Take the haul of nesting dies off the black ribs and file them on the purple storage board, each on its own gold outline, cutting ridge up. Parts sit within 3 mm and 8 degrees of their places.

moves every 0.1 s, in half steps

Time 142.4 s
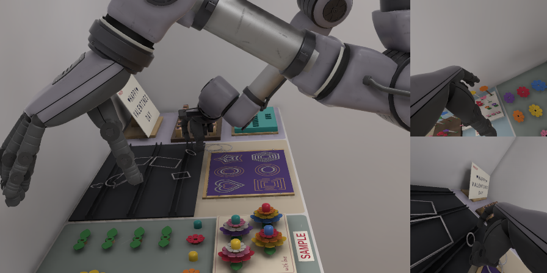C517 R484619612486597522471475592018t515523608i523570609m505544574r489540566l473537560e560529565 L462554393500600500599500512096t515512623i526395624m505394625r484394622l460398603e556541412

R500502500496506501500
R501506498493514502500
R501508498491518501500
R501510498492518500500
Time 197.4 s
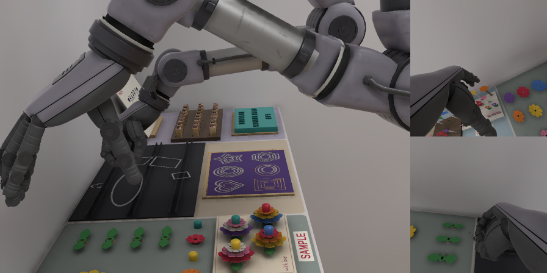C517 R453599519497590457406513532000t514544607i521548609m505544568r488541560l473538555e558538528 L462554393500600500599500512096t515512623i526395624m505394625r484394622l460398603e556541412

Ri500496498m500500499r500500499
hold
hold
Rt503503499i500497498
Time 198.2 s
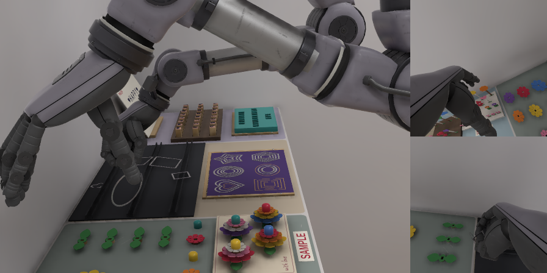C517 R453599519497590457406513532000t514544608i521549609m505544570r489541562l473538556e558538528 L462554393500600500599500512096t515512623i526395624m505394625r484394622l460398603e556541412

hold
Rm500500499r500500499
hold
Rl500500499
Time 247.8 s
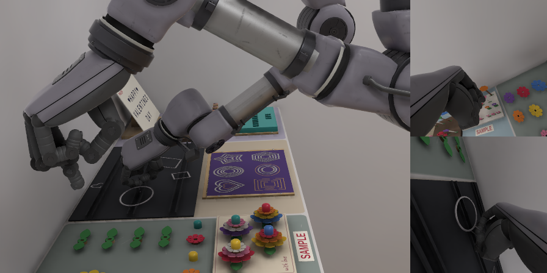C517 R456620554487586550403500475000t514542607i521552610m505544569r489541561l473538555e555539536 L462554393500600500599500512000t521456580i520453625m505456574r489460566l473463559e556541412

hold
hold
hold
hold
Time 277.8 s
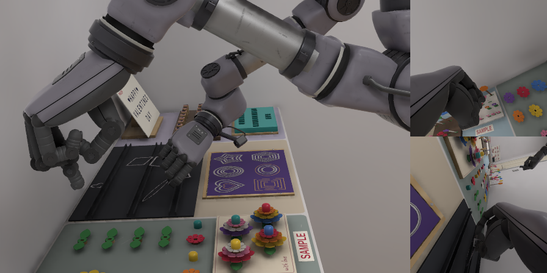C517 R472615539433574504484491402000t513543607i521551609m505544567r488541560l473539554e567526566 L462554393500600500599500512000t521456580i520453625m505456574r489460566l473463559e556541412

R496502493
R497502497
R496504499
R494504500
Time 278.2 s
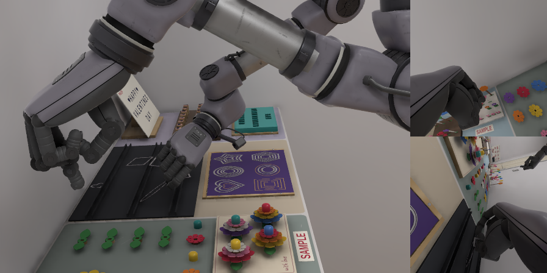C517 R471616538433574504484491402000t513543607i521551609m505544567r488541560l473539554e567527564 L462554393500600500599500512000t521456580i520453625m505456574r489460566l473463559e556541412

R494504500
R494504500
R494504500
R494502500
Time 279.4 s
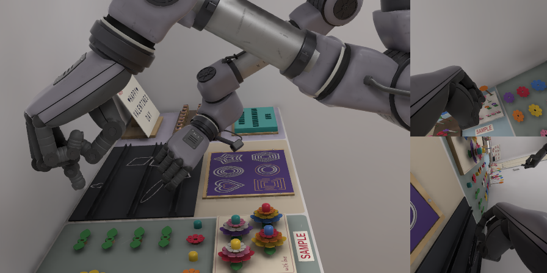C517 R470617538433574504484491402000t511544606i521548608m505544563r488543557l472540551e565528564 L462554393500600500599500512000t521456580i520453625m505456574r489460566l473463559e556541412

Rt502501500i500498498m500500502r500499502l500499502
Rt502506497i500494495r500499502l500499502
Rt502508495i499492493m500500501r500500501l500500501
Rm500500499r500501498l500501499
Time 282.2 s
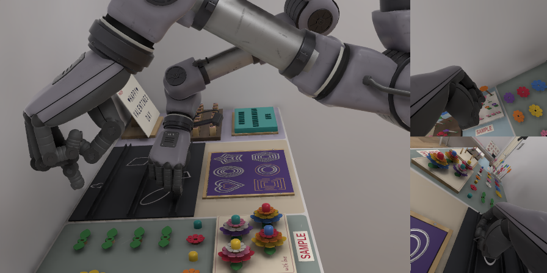C517 R476622539493600500477499403000t512549604i521546607m505544570r489541562l473538557e552534560 L462554393500600500599500512000t521456580i520453625m505456574r489460566l473463559e556541412

R502508501500500485500m500500503r500500503l500500502
R502504501499500489500t502494504l500499502
Rt501492503i500507502m500500502
R499500502501500498500t502487504i501511503r500500501
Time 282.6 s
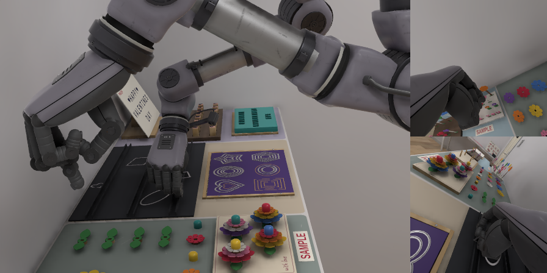C517 R477623539499600500477500403000t512548604i521547607m505544573r489541565l473537559e549535559 L462554393500600500599500512000t521456580i520453625m505456574r489460566l473463559e556541412

R499500504t501482504i501516503m500500501l500500501
R496498505t501482504i501516503
R495496509t501492500i501507500
R497496510t501498500
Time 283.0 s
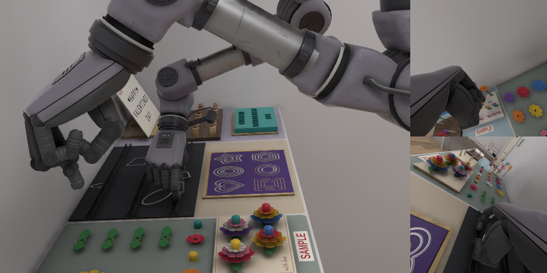C517 R476623541500600500477500403007t513531608i522563610m505544574r489541566l473537560e548534560 L462554393500600500599500512000t521456580i520453625m505456574r489460566l473463559e556541412

R501498511i500499500
R503498511t501501500
R503498511t501501500
R501500511
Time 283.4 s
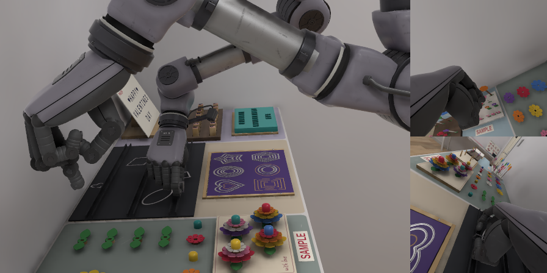C517 R477622543500600500477500403006t514531608i522562610m505544574r489541566l473537560e548533562 L462554393500600500599500512000t521456580i520453625m505456574r489460566l473463559e556541412

R500500508
Rt501501501i500499500
R499500502
hold
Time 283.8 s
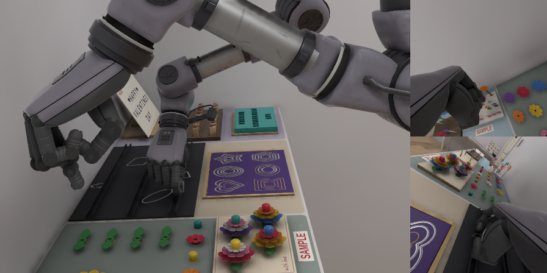C517 R477622544500600500477500403005t515532609i522561610m505544574r489541566l473537560e548533563 L462554393500600500599500512000t521456580i520453625m505456574r489460566l473463559e556541412

hold
hold
hold
R502500501
R504500499500498500500
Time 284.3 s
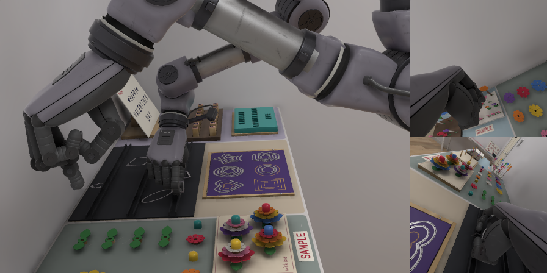C517 R477622544500600500477500403005t515532609i522561610m505544574r489541566l473537560e548533563 L462554393500600500599500512000t521456580i520453625m505456574r489460566l473463559e556541412

R504498499500496500500
R504498499500496500500
R506498500500494500500
R509500499500492500500
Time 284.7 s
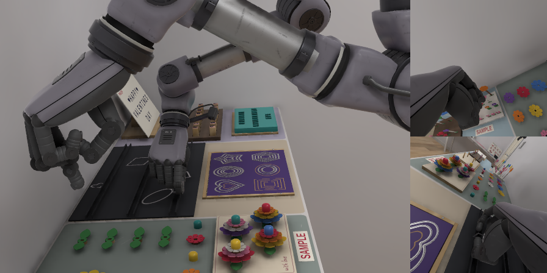C517 R478622544500600500480500402005t515532609i522561610m505544574r489541566l473537560e549533563 L462554393500600500599500512000t521456580i520453625m505456574r489460566l473463559e556541412

R509500499500490500500
R507500496500488500500
R506500494500488500500
R502500492500488500500
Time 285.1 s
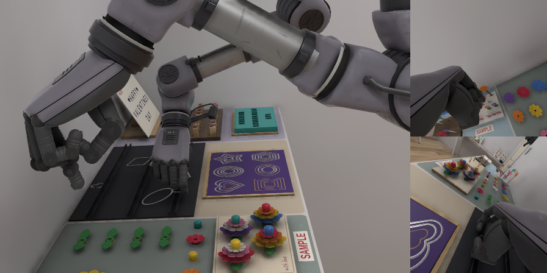C517 R479622543499600500489500401005t515532609i522561610m505544574r489541566l473537560e549533562 L462554393500600500599500512000t521456580i520453625m505456574r489460566l473463559e556541412

R500500492500490500500
R500500492500494500500
R500500492501496498500
R499500491
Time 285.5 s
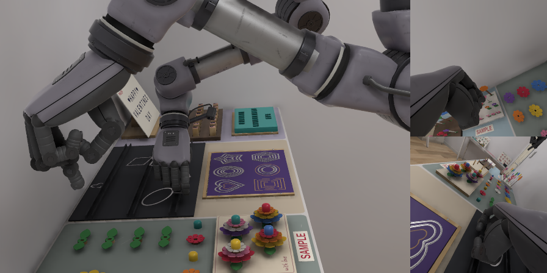C517 R480622541500600500494500400005t515532609i522561610m505544574r489541566l473537560e548534560 L462554393500600500599500512000t521456580i520453625m505456574r489460566l473463559e556541412

R498500493500498500500
R500500494
R499500496
hold
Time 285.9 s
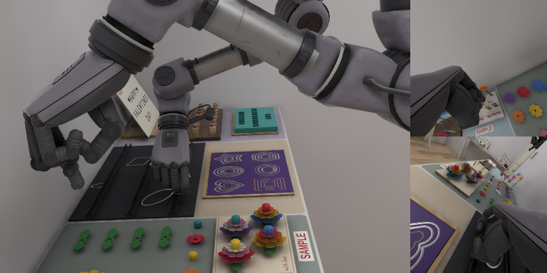C517 R479622540500600500495500400005t515532609i522561610m505544574r489541566l473537560e547535559 L462554393500600500599500512000t521456580i520453625m505456574r489460566l473463559e556541412

R501498498
R502498499
R506498500
R508496500
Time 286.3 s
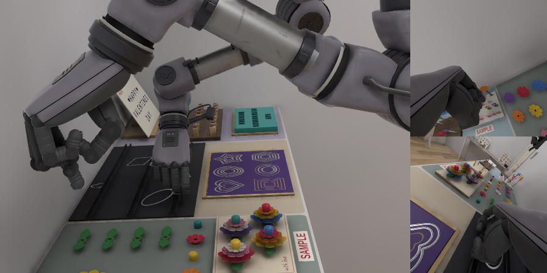C517 R480622540500600500495500400005t515532609i522561610m505544574r489541566l473537560e548535559 L462554393500600500599500512000t521456580i520453625m505456574r489460566l473463559e556541412

R511494499
R511494497
R512494495
R508494494
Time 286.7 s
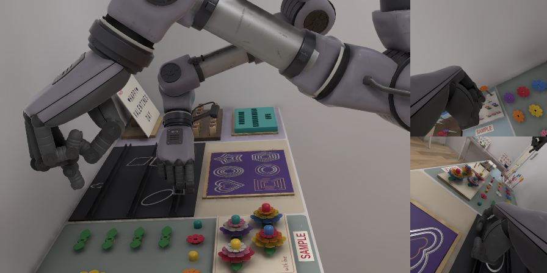C517 R482620539500600501495501400005t515532609i522561610m505544574r489541566l473537560e551534560 L462554393500600500599500512000t521456580i520453625m505456574r489460566l473463559e556541412

R505496489
R502498486
R502498488
R500498492
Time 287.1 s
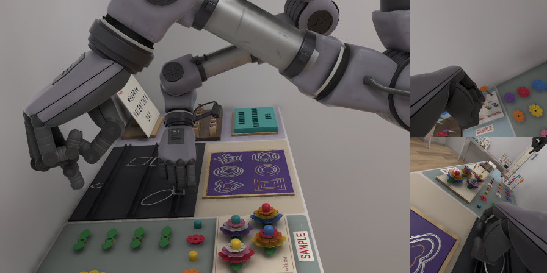C517 R483619537500600500495500400005t515532609i522561610m505544574r489541566l473537560e552534558 L462554393500600500599500512000t521456580i520453625m505456574r489460566l473463559e556541412

R500500494
R500500494
hold
hold
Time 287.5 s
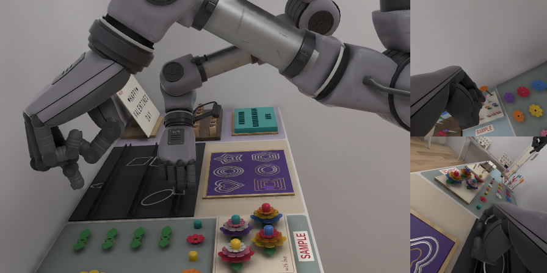C517 R483619536500600501495501400005t515532609i522561610m505544574r489541566l473537560e552534557 L462554393500600500599500512000t521456580i520453625m505456574r489460566l473463559e556541412

hold
R499500496498496499500
R498500493
R498500493500496500500
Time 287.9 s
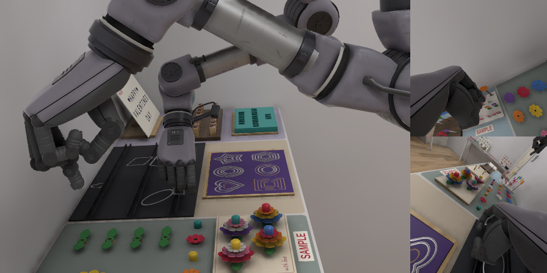C517 R483619535500600500497500400005t515532609i522561610m505544574r489541566l473537560e552535557 L462554393500600500599500512000t521456580i520453625m505456574r489460566l473463559e556541412

R497500495500496500500
R495500496500496500500
R494500498
R494500498
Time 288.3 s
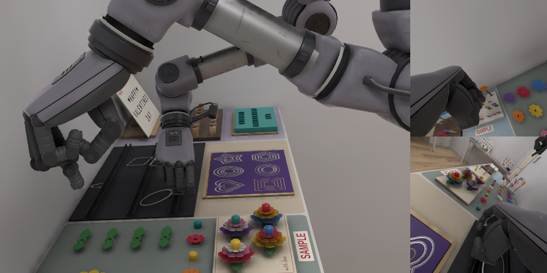C517 R482619534500600500500500400005t516532609i522561610m505544574r489541566l473537560e551535555 L462554393500600500599500512000t521456580i520453625m505456574r489460566l473463559e556541412

R494500498
R492500498
R490500497t499500499
R490500497t498500499
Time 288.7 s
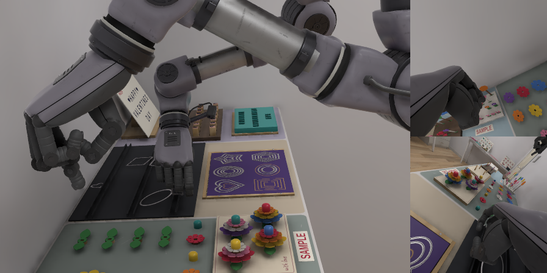C517 R482619533500600500499500400005t518532608i522561610m505544574r489541566l473537560e550536555 L462554393500600500599500512000t521456580i520453625m505456574r489460566l473463559e556541412

R490500497
R490500499t496500500
R488500498
Rt495500500
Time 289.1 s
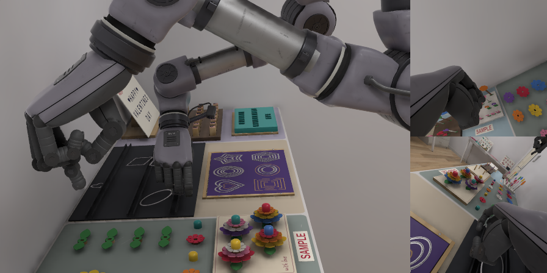C517 R481619533501600500499500400005t518532608i522561610m505544574r489541566l473537560e549536555 L462554393500600500599500512000t521456580i520453625m505456574r489460566l473463559e556541412

Rt494500500
hold
Rt493500500
hold
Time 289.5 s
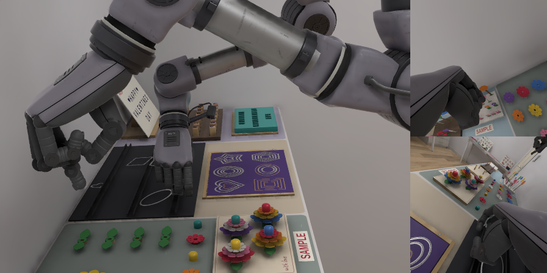C517 R481619533501600500499500400005t517532608i522561610m505544574r489541566l473537560e550536555 L462554393500600500599500512000t521456580i520453625m505456574r489460566l473463559e556541412

hold
Rt493500501
hold
hold
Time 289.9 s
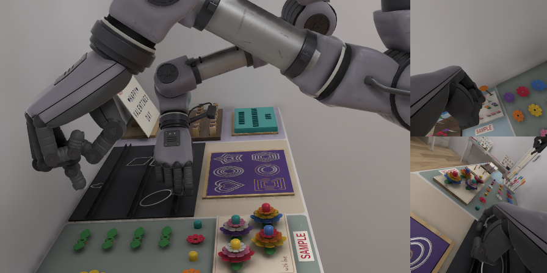C517 R481619533501600500499500400005t516532609i522561610m505544574r489541566l473537560e550536555 L462554393500600500599500512000t521456580i520453625m505456574r489460566l473463559e556541412

Rt493500500
hold
hold
hold
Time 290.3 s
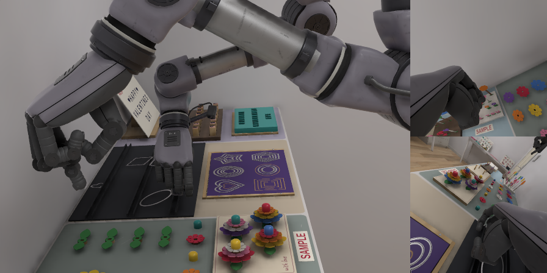C517 R482619533500600500499500400005t516532609i522561610m505544574r489541566l473537560e550536555 L462554393500600500599500512000t521456580i520453625m505456574r489460566l473463559e556541412

hold
hold
hold
hold
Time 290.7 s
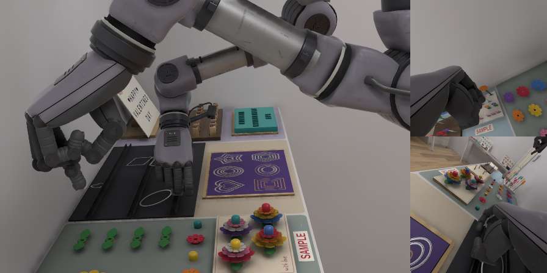C517 R482619533500600500499500400005t516532609i522561610m505544574r489541566l473537560e550536555 L462554393500600500599500512000t521456580i520453625m505456574r489460566l473463559e556541412

hold
hold
hold
Rt493499499
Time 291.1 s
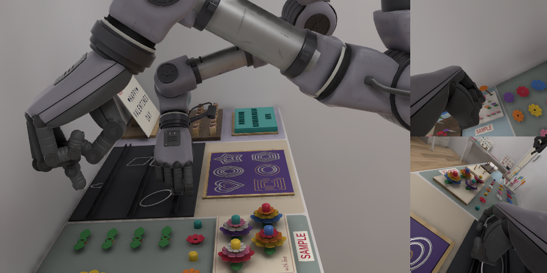C517 R481619533500600500499500400005t515532609i522561610m505544574r489541566l473537560e550536555 L462554393500600500599500512000t521456580i520453625m505456574r489460566l473463559e556541412

hold
R488502498
Rt503500501
Rt506501501
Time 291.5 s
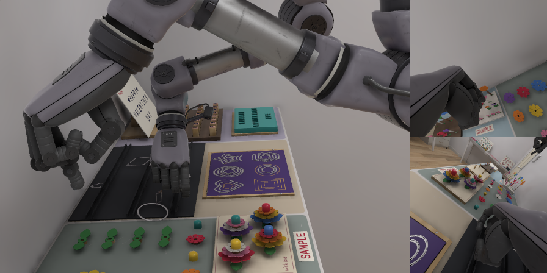C517 R480620533500600500500500400006t511532608i522561610m505544574r489541566l473537560e548536554 L462554393500600500599500512000t521456580i520453625m505456574r489460566l473463559e556541412

hold
R502500499
R505500497t501500500
R507500496
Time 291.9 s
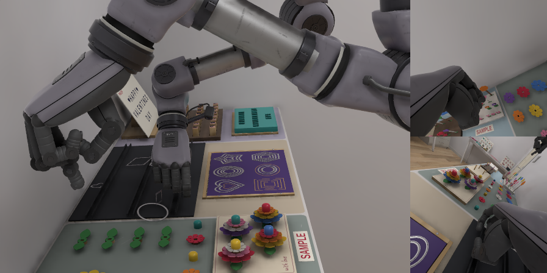C517 R480620533500600500500500400005t515532609i522561610m505544574r489541566l473537560e549536554 L462554393500600500599500512000t521456580i520453625m505456574r489460566l473463559e556541412

R511498499
R513498506
R510498514
R505498518
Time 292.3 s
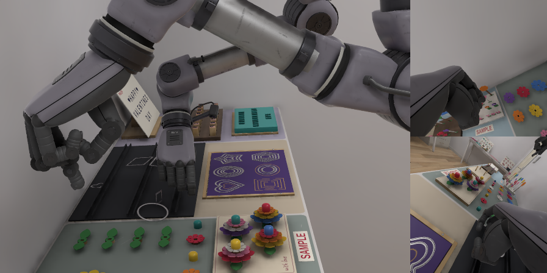C517 R483619534500600500500500400005t515532609i522561610m505544574r489541566l473537560e551535556 L462554393500600500599500512000t521456580i520453625m505456574r489460566l473463559e556541412

R502496520
R502496520
R502498521
R502500521
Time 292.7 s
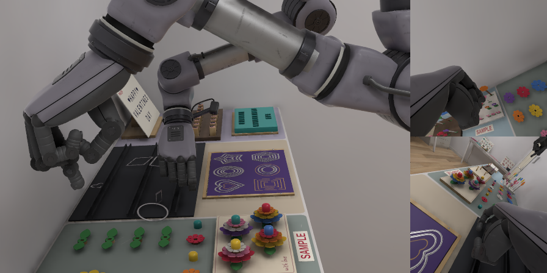C517 R483618539500600500500500400005t515532609i522561610m505544574r489541566l473537560e551534560 L462554393500600500599500512000t521456580i520453625m505456574r489460566l473463559e556541412

R500500521
R498500520
R496500520
R495500517
